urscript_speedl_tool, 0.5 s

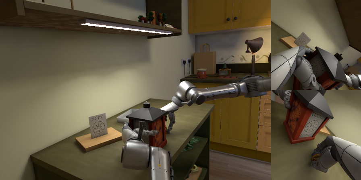R 124 392 889, -4 100 -1, -100 -4 3, 13, tips 16 35 134, 26 65 136, 6 63 134, -11 46 60. L 15 307 737, 59 13 80, 80 0 -60, 104, tips 9 8 132, 25 -119 130, 7 -114 134, -11 -116 131. Base. Camera 409, -1 19 98, 100 6 0

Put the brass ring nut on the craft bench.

speedl(in_tool([0.000, 0.000, 0.001, 0.00, 0.00, 0.00]), a=5) # right
rq_move(214) # right
set_thumb([0.000, -0.020, 0.004]) # right
set_index([0.003, 0.018, 0.005]) # right
set_middle([0.000, 0.008, 0.003]) # right
set_ring([0.000, 0.000, 0.000]) # right
speedl(in_tool([0.000, 0.000, 0.000, 0.00, 0.00, 0.00]), a=5) # left
rq_move(24) # left
set_thumb([0.000, 0.000, 0.000]) # left
set_index([0.000, 0.000, 0.000]) # left
set_middle([0.000, 0.000, 0.000]) # left
set_ring([0.000, 0.000, 0.000]) # left
set_base([0.000, 0.000, 0.000])
